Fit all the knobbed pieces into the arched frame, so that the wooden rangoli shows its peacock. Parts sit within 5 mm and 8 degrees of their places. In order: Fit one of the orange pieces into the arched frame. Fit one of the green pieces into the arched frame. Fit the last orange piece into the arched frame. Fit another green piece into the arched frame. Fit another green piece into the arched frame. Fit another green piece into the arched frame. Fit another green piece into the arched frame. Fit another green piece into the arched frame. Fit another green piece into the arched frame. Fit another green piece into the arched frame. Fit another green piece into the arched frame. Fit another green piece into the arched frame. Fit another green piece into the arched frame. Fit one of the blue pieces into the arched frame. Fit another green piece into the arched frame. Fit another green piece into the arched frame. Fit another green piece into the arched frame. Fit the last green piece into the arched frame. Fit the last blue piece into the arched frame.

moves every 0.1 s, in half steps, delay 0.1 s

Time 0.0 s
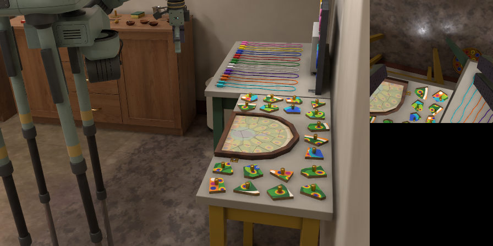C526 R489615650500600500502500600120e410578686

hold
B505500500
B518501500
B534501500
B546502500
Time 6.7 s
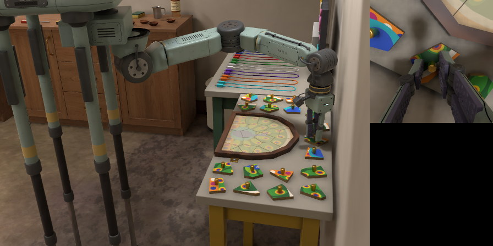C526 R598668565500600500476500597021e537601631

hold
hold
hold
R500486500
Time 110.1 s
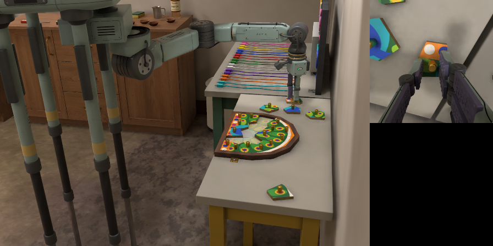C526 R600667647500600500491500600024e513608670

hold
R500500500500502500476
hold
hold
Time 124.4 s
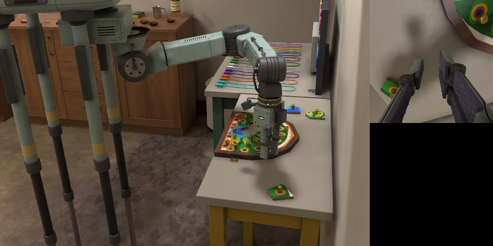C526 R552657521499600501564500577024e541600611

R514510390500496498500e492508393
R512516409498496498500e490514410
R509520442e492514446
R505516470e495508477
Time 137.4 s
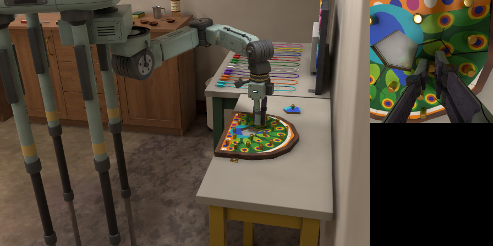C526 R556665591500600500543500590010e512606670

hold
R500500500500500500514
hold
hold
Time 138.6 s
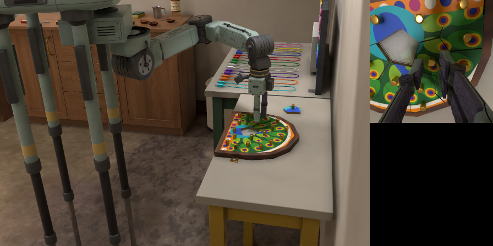C526 R556660592500600500542500591024e512603670

R551488544500472500500
R569496560500460500500
R578500570500454500500
R581500574500452500500e498494500
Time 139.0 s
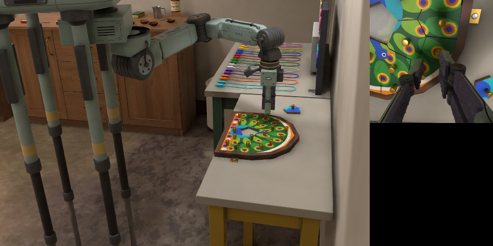C526 R568658602500600500520500598024e511602671

R581500574500450500500
R581502574502452498500
R575508569502454498500
R567512560502460498500
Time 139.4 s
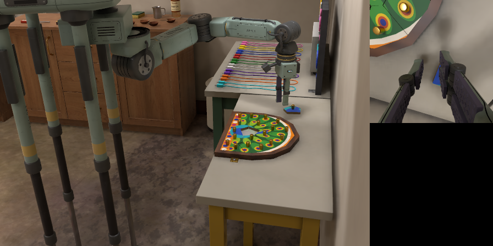C526 R585658618500600500484500599024e511602671

R546516541500472500500
R528518524500484500500e505504495
R512514509502492498500
hold
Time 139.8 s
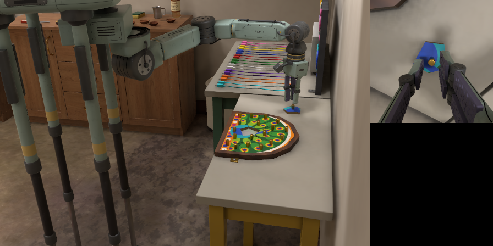C526 R593661626499600499466500594024e514604668

hold
R500500500
R500502500
R502514500
R502528498
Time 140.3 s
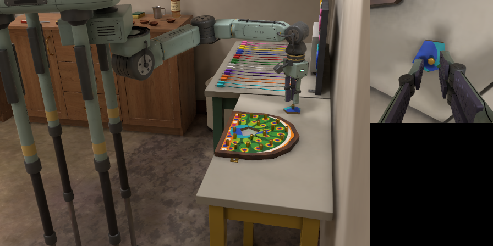C526 R594661626500600500466500594024e514603669

R500532498
R500524500
R500512500
R500504500
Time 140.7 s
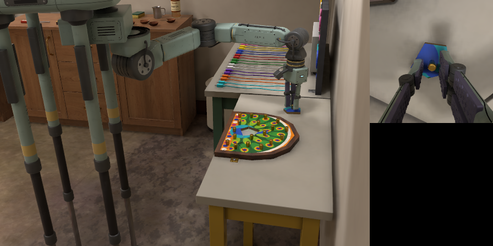C526 R594667625500600500466500594024e514607669

hold
hold
R500500500500500500476
hold
hold
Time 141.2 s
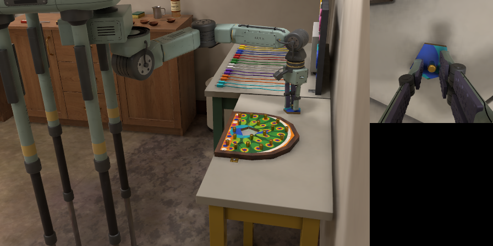C526 R594668625500600500466500594024e514607669

hold
hold
hold
hold
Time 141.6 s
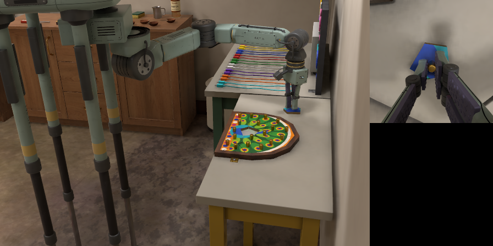C526 R594668625500600500466500594010e514607669

hold
R500486500
R500462498500502500500
R490448490500510500500e496472501
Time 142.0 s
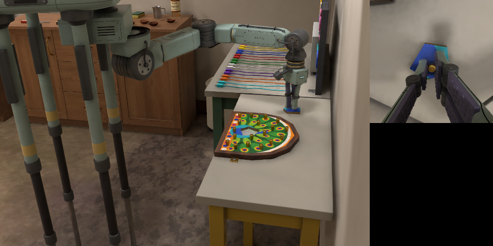C526 R594667625500600500466500594009e514607669

R472452476500522500500e493470504
R453466455500536500500e488480509
R434484437500552502500e490492509
R425496431500560502500e492500508
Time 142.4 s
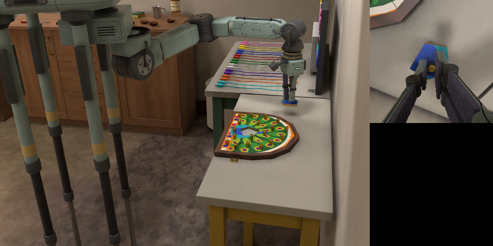C526 R588657620501600500481500598009e512601670

R421500426500564502500e492502508
R419500424498564502500e497500503
R421502426498562502500
R421502426498564502500
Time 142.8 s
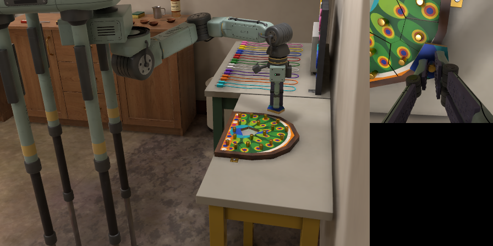C526 R572657605501600501526499597009e511601671

R419500424500566502500
R424500427500562500500e517498484
R431502434498554500500
R445508447498544502500
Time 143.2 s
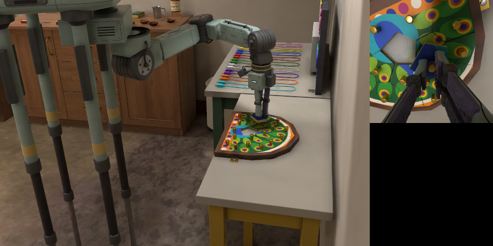C526 R555657589501600501566499575009e513602669

R464520467500528502500
R481526482500516502500
R492524494
R500516500
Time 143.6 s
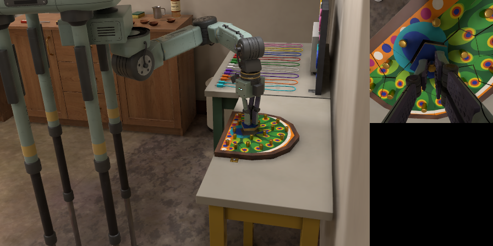C526 R547660581500600500582500557009e517604666

hold
R500500500
hold
R500500500
R500502500
R498504500500498500500
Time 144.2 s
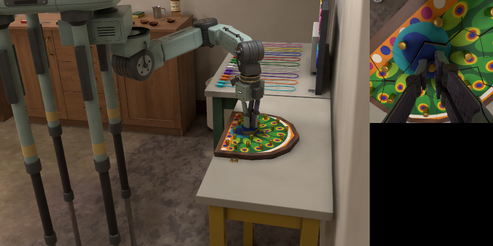C526 R547662581500600500582500557009e517605666

R498506500
R500508500
R500510500
R500510500
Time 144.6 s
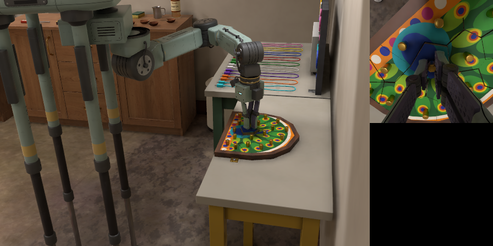C526 R546663581500600500582500558009e517606666

R500508500
R500506500
R500504500
R500502500
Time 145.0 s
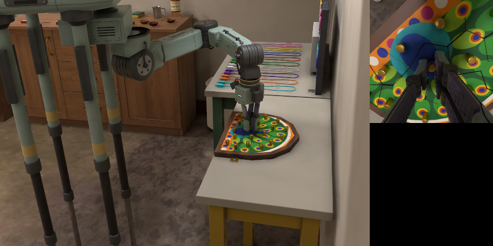C526 R546665581500600500582500558009e517607666

hold
hold
R500500500500500500514
hold
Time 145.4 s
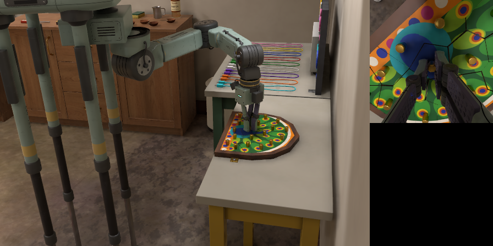C526 R546666581500600500582500558011e517607666

hold
hold
hold
hold
R500482500
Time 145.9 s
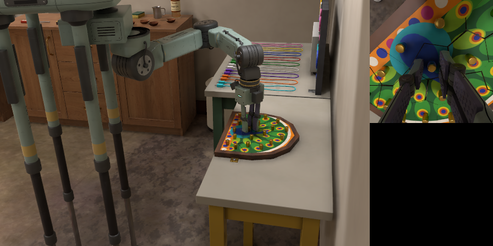C526 R546666581500600500582500558024e517607666

R500450500e497470503
R495422503e493456504
R483410508e487454507
R463412519500500500500e473458518
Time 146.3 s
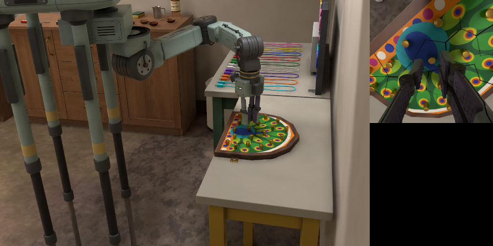C526 R546656581500600500582500558024e516602666

R438424533e457466535
R429442539e451478538
R445466529e462488529
R469482515
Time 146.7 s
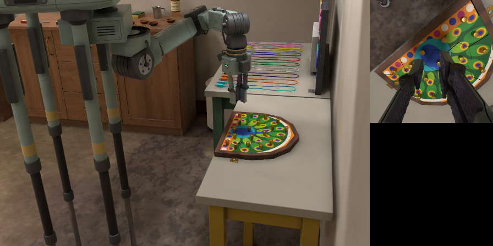C526 R535640587501600500582499558024e508594672

R487494507
hold
hold
R500500500
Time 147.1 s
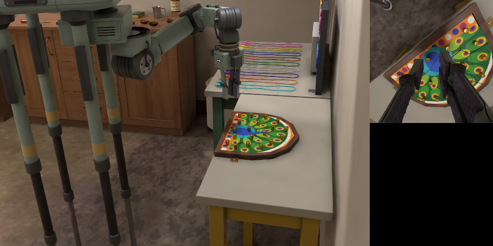C526 R531638589500600500582500558024e505594674

hold
hold
hold
hold
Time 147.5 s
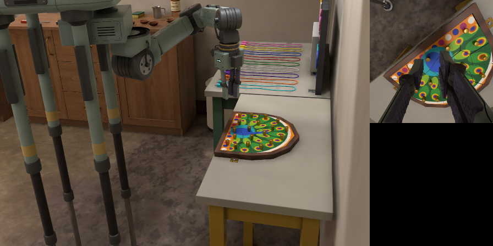C526 R531638589500600500582500558024e505594674

hold
hold
hold
hold
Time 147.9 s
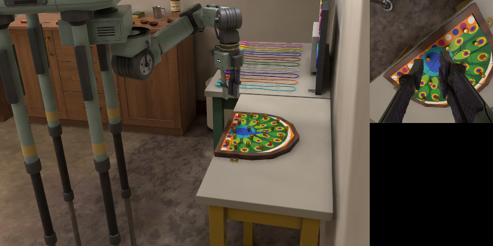C526 R531638589500600500582500558024e505594674

done
